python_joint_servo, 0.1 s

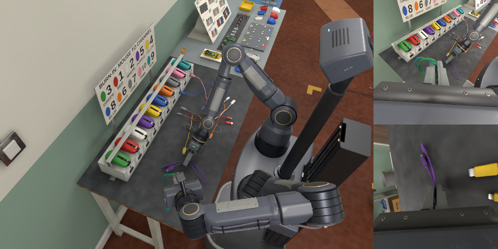R joints -3 56 22 118 0 -8 12, 400 95 30, 19 66 -73, 5 -75 -66, 4. L joints -15 -20 -47 107 28 74 -95, 338 330 351, 52 -67 -53, -79 -62 0, 3. Torso joints 500. Base. Camera 154 716 1187, 23 -57 -79, -92 -40 2
right.servo_j([-0.050, 0.982, 0.391, 2.051, 0.005, -0.137, 0.206])
right.gripper.move(0.004)
left.servo_j([-0.257, -0.347, -0.823, 1.870, 0.486, 1.292, -1.665])
left.gripper.move(0.003)
torso.move(0.500)
base.move(0.000, 0.000, 0.000)

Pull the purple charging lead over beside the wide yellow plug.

right.servo_j([-0.049, 0.982, 0.392, 2.052, 0.004, -0.139, 0.206])
right.gripper.move(0.000)
left.gripper.move(0.000)
